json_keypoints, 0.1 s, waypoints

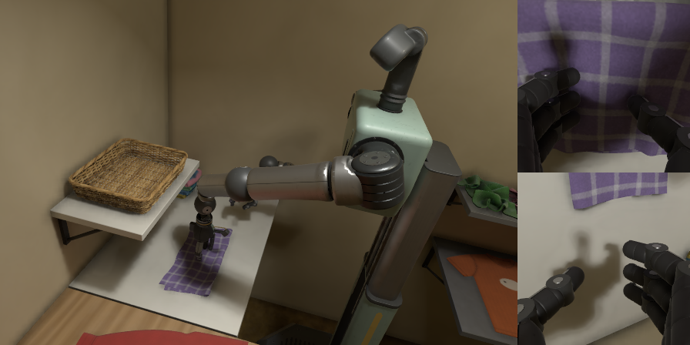R 467 -225 923, 41 2 -91, 91 4 41, 36, tips 0 -28 145, 23 26 146, 0 26 147, -23 26 147. L 545 4 828, 0 0 -100, -3 100 0, 44, tips 0 32 145, 23 -30 146, 0 -30 147, -23 -30 147. Base. Camera 237 934 1833, 12 -84 -53, -97 -22 13
{"right": {"points": [418.7, -226.4, 1033.0, 441.9, -225.7, 912.0, 493.0, -223.3, 934.7], "thumb": [0.0, -27.6, 145.0], "index": [23.0, 26.0, 146.5], "middle": [0.0, 26.0, 146.7], "ring": [-23.0, 25.9, 147.0]}, "left": {"points": [545.6, 3.6, 947.5, 544.1, 35.8, 827.7, 546.1, -27.7, 827.4], "thumb": [0.0, 31.5, 144.9], "index": [23.0, -30.1, 146.4], "middle": [0.0, -29.8, 146.7], "ring": [-23.0, -29.7, 147.0]}, "base": [0.0, 0.0, 0.000]}

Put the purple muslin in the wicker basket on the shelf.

{"right": {"points": [418.9, -225.9, 1033.5, 441.8, -225.3, 912.4, 493.4, -222.8, 935.3], "thumb": [0.0, -28.2, 145.4], "index": [23.0, 25.6, 146.2], "middle": [0.0, 26.2, 146.7], "ring": [-23.0, 26.3, 147.0]}, "left": {"points": [545.0, 4.0, 943.2, 543.5, 36.2, 823.3, 545.6, -27.5, 823.1], "thumb": [0.0, 31.7, 144.8], "index": [23.0, -29.2, 146.3], "middle": [0.0, -29.9, 146.6], "ring": [-23.0, -29.8, 147.0]}, "base": [-0.3, 0.0, 0.000]}
